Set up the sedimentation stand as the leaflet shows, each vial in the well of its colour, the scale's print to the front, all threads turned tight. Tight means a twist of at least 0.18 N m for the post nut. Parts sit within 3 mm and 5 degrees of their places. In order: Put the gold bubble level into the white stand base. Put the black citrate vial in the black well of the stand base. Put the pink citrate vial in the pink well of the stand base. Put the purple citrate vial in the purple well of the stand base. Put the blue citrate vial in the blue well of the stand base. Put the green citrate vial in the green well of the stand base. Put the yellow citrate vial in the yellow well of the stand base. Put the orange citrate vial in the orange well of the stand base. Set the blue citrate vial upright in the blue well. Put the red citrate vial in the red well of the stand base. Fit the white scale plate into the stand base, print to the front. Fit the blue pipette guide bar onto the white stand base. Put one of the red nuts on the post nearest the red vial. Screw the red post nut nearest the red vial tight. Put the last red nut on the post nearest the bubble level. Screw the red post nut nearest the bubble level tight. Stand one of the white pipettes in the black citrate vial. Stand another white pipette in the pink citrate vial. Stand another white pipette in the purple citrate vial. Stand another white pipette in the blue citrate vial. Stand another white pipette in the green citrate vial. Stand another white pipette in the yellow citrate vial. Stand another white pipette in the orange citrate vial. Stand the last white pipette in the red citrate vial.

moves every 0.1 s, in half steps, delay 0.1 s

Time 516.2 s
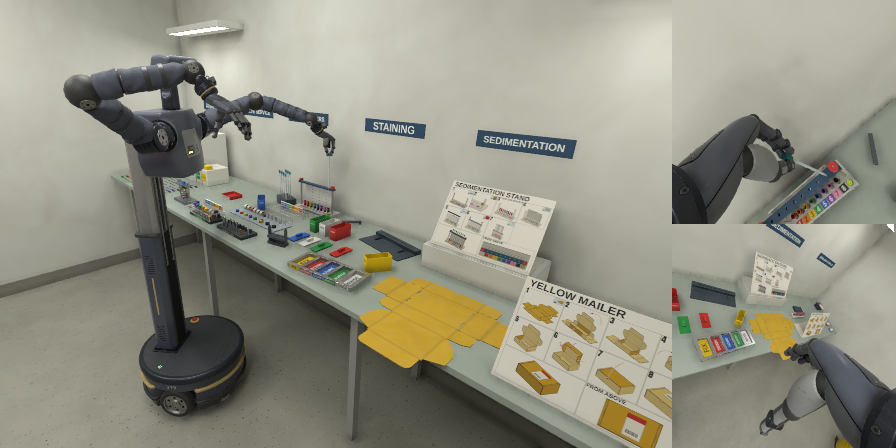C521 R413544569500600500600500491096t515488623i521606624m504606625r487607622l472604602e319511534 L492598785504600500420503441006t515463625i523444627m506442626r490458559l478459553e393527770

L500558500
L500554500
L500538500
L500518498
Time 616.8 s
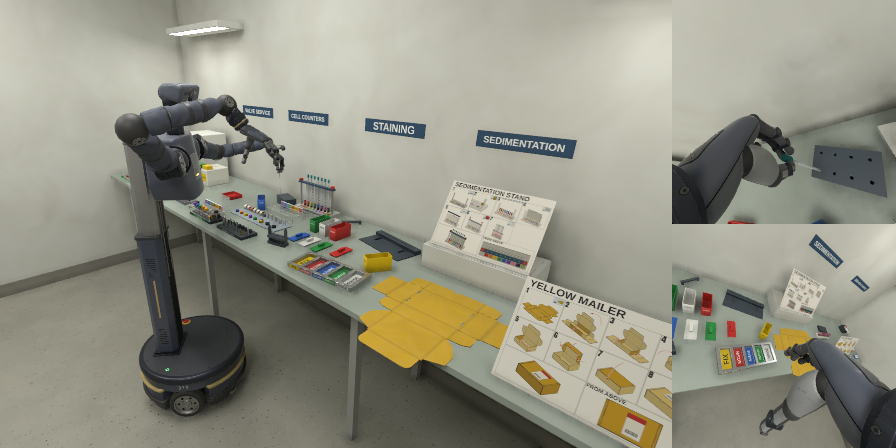C521 R431570594500600500599500514096t515488623i521606624m504606625r487607622l472604602e347537538 L410639852500600500459500409007t515466625i524445625m507444626r490460566l479461560e325601799

Lt500498499i500501500m500502499
Lt501493498i499502499m499504498r500500498l500500498
Lt501494499i500500499r500500497
Li500501499l501500497
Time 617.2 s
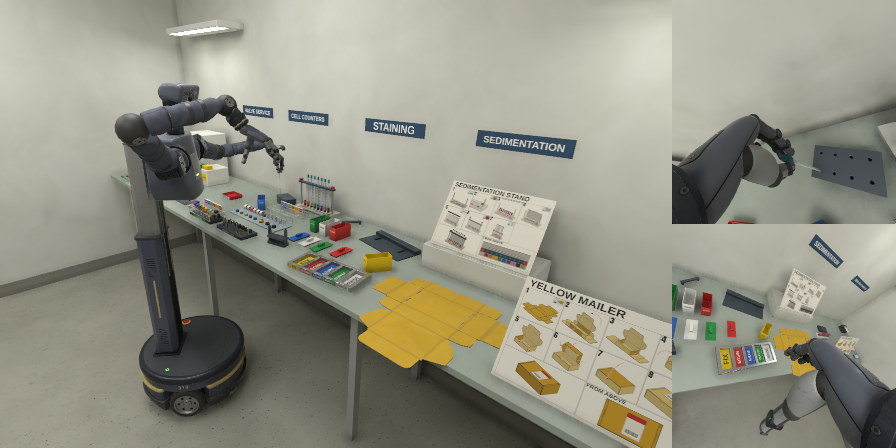C521 R431570594500600500599500514096t515488623i521606624m504606625r487607622l472604602e347537538 L410639852500600500459500409005t515465624i523446625m506445625r490460564l479461558e325601799

Lt500496499m500503499r500500497
Ll500499498
Lr500499498
hold
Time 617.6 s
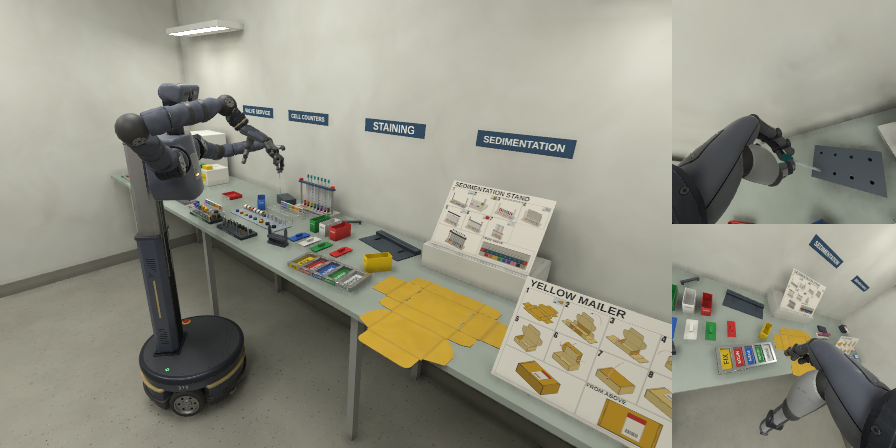C521 R431570594500600500599500514096t515488623i521606624m504606625r487607622l472604602e347537538 L410639852500600500459500409005t516465624i524446625m506445626r490459561l479460555e325601799

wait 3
Lt499498500i499503499m499501500
Lt498498500
hold
Lt499497500i499503499
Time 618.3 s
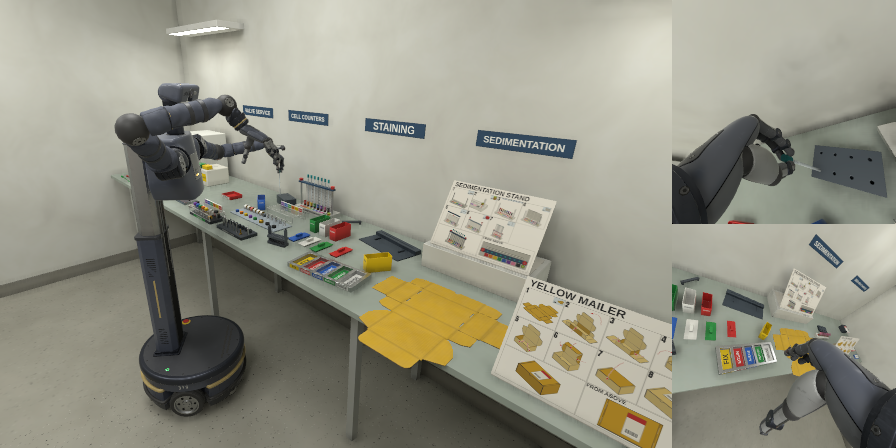C521 R431570594500600500599500514096t515488623i521606624m504606625r487607622l472604602e347537538 L410639852500600500459500409005t514466625i523447625m505444626r490459561l479460555e325601799

Lt500496499
Lt501494499i499503499
hold
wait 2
L500486500
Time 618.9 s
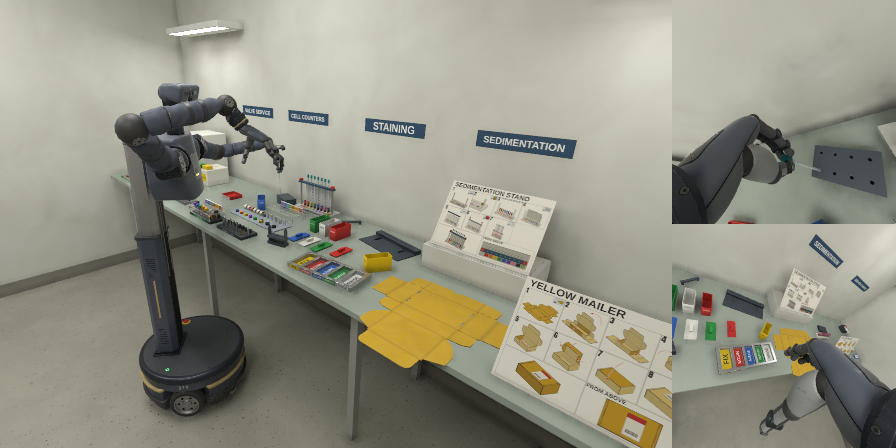C521 R431570594500600500599500514096t515488623i521606624m504606625r487607622l472604602e347537538 L410639852500600500459500409004t514465625i523447625m505444626r490459561l479460555e325601799

L500470500
L500454500
L500446500
L500448500
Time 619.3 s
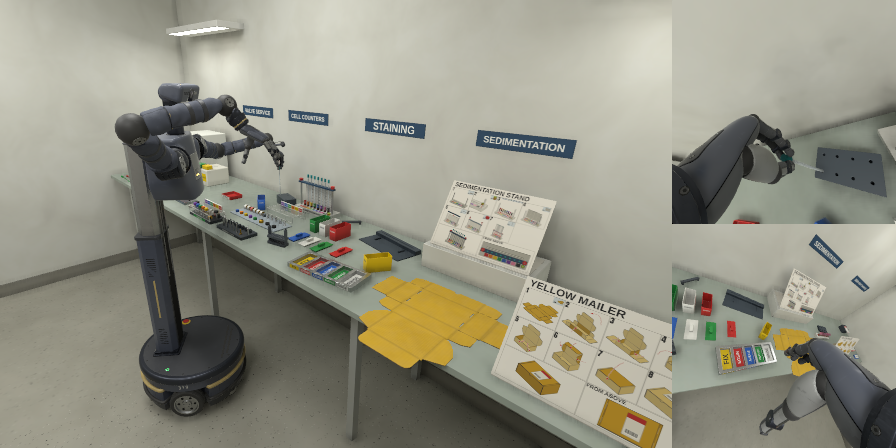C521 R431570594500600500599500514096t515488623i521606624m504606625r487607622l472604602e347537538 L410630852500600500459500409004t514465625i523447625m505444626r490459561l479460555e326598800

L500456500
L500474500
L500490500
L500498500
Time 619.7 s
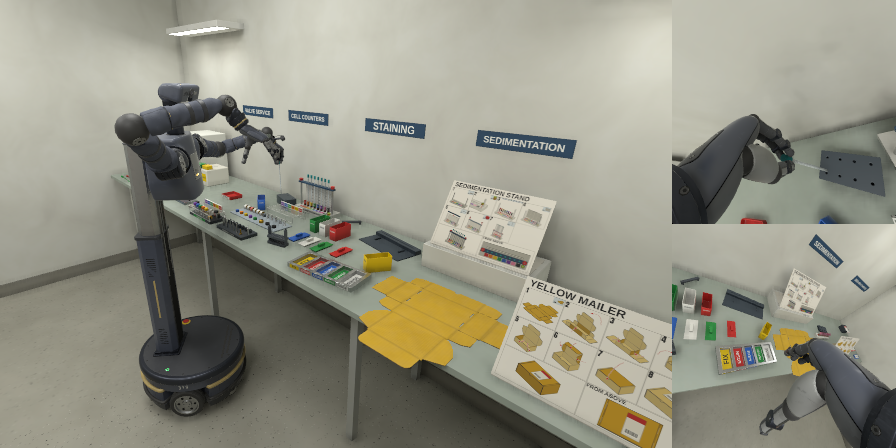C521 R431570594500600500599500514096t515488623i521606624m504606625r487607622l472604602e347537538 L410624852500600500459500409004t514465625i523447625m505444626r490459561l479460555e328597800

hold
hold
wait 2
L509486493500502500500
L521470486500506500500
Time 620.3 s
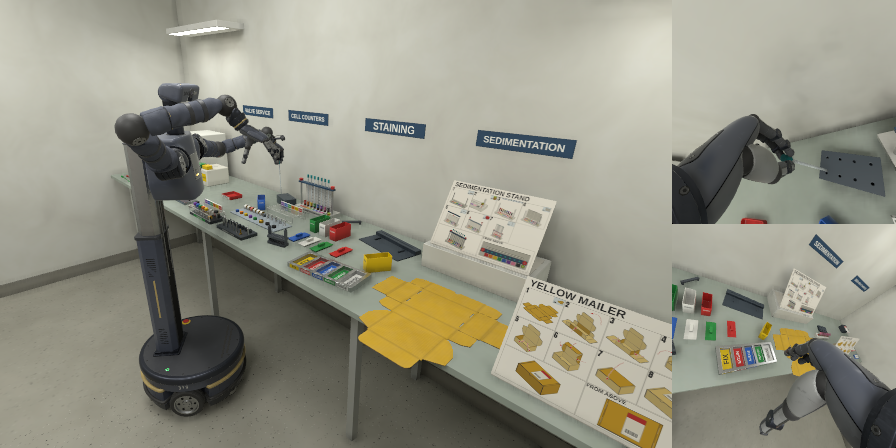C521 R431570594500600500599500514096t515488623i521606624m504606625r487607622l472604602e347537538 L411623851500600500458500409004t514465625i523447625m505444626r490459561l479460555e328597800

L538450475500512502500
L553436463500520502500
L563424457500524502500
L564422454500526504500
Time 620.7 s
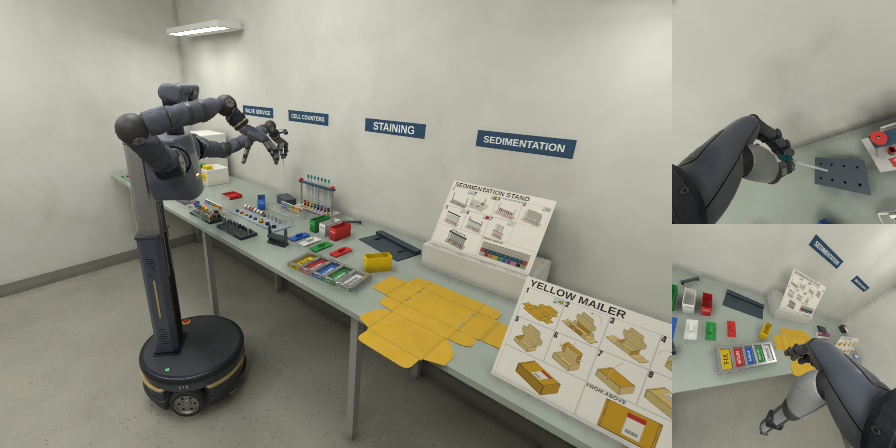C521 R431570594500600500599500514096t515488623i521606624m504606625r487607622l472604602e347537538 L421610844499600500447499415004t514465625i523447625m505444626r490459561l479460555e341597798

L562420453500526504500
L560418451500524502500
L560420449500518500500
L562426447502510500500
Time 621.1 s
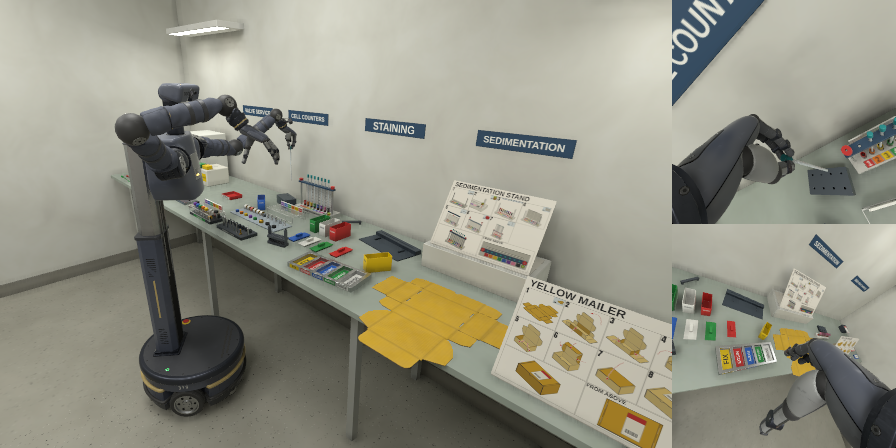C521 R431570594500600500599500514096t515488623i521606624m504606625r487607622l472604602e347537538 L434593834497600500433498426004t514465625i523447625m505444626r490459561l479460555e359591794

L569446440502504500500
L575472437
L572502448
L559522463
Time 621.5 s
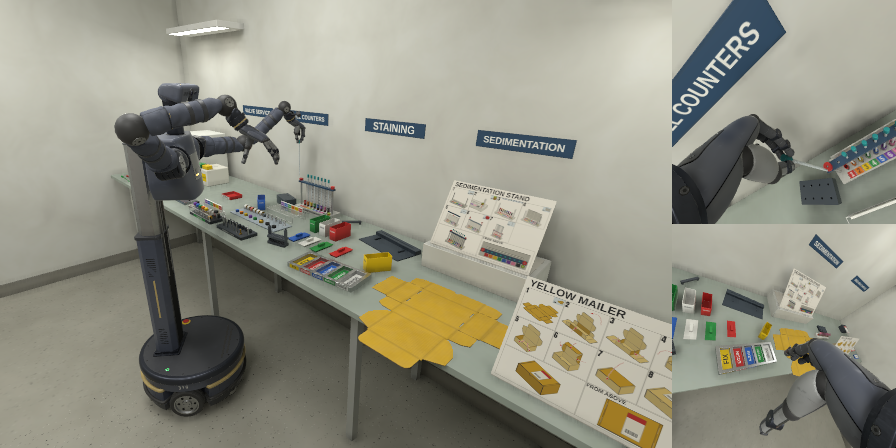C521 R431570593500600500599500514096t515488623i521606624m504606625r487607622l472604602e347537538 L450586822496600501432498427004t514465625i523447625m505444626r490459561l479460555e373585786

L534530479
L513526493
L502518500
L500508500
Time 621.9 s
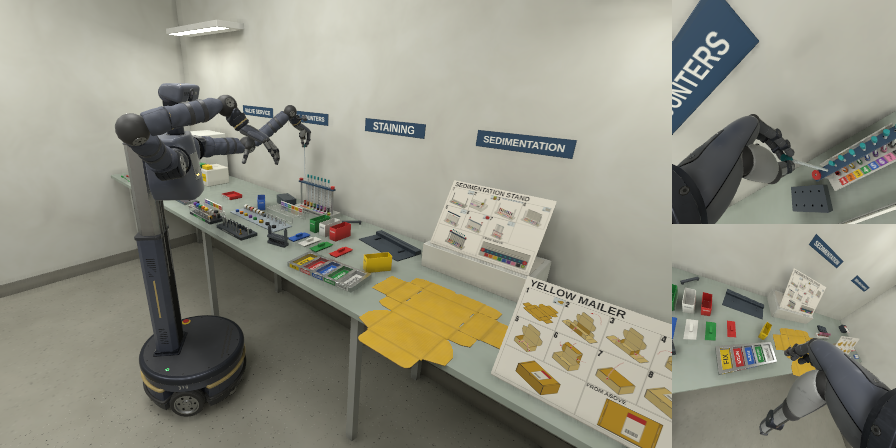C521 R431570594500600500599500514096t515488623i521606624m504606625r487607622l472604602e347537538 L454591819496600501432498427004t514465625i523447625m505444626r490459561l479460555e375587784

hold
hold
hold
hold
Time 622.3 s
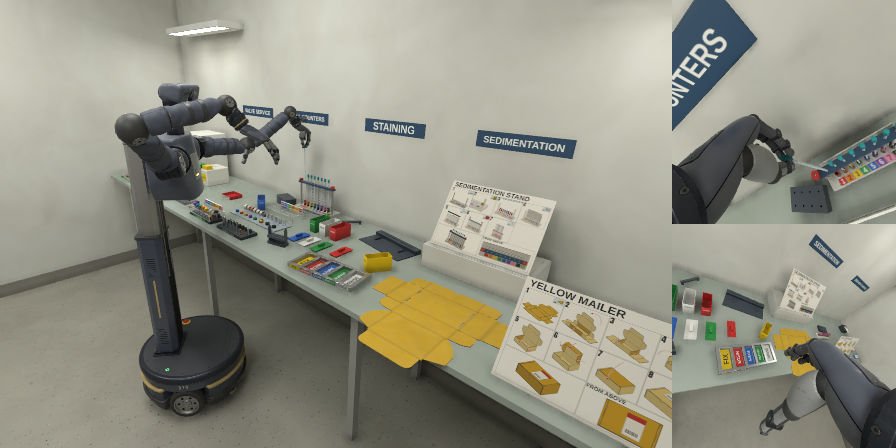C521 R431570594500600500599500514096t515488623i521606624m504606625r487607622l472604602e347537538 L455591819497600501432499427004t514465625i523447625m505444626r490459561l479460555e375587784

hold
hold
L501506506
L501512512
L499512510
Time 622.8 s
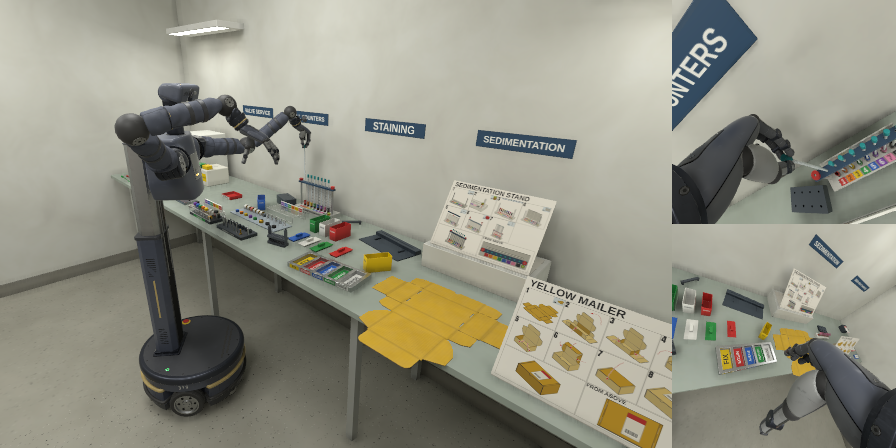C521 R431570594500600500599500514096t515488623i521606624m504606625r487607622l472604602e347537538 L455592820497600501432499427004t514465625i523447625m505444626r490459561l479460555e375588784

L498510504
L500508500500502500500
L500506498
L500506500
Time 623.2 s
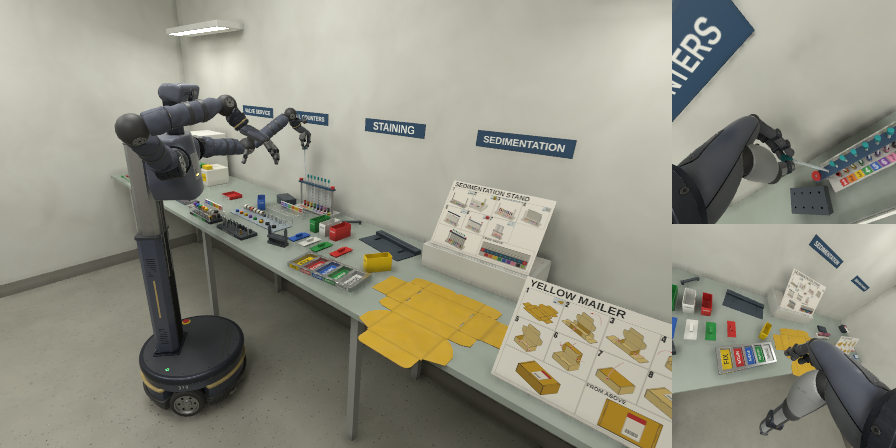C521 R431570594500600500599500514096t515488623i521606624m504606625r487607622l472604602e347537538 L455594821497600501431498427004t514465625i523447625m505444626r490459561l479460555e374589784

L500508500
hold
hold
hold
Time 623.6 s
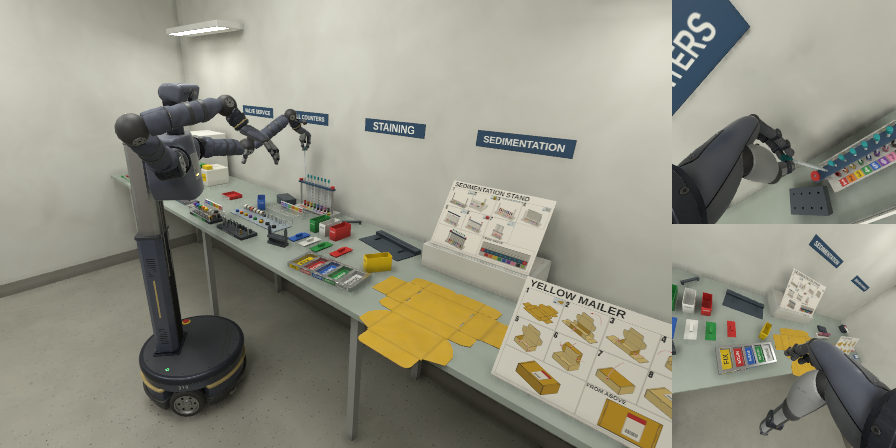C521 R431570594500600500599500514096t515488623i521606624m504606625r487607622l472604602e347537538 L455596821497600501431499427004t514465625i523447625m505444626r490459561l479460555e374590784

L498512500
L498530500
L500550500
L500564502e481530510
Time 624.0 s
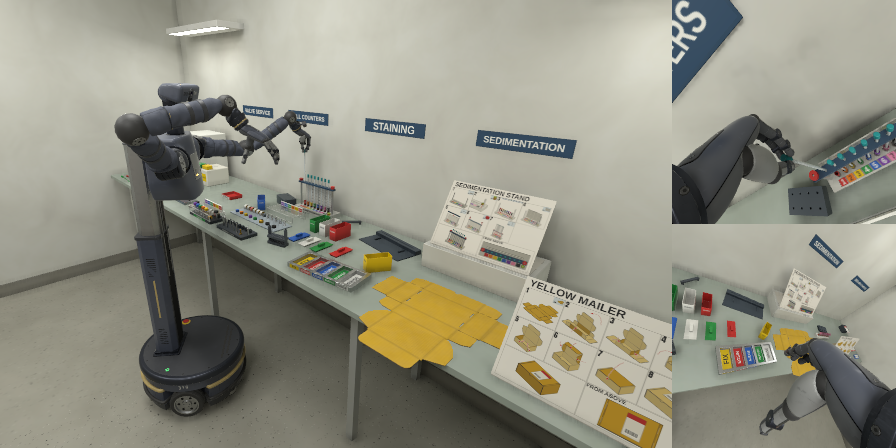C521 R431570593500600500599500514096t515488623i521606624m504606625r487607622l472604602e347537538 L454602821497600501431499427004t514465625i523447625m505444626r490459561l479460555e372593785

L500570502
L498572500500498500500
L498572498
L500570500
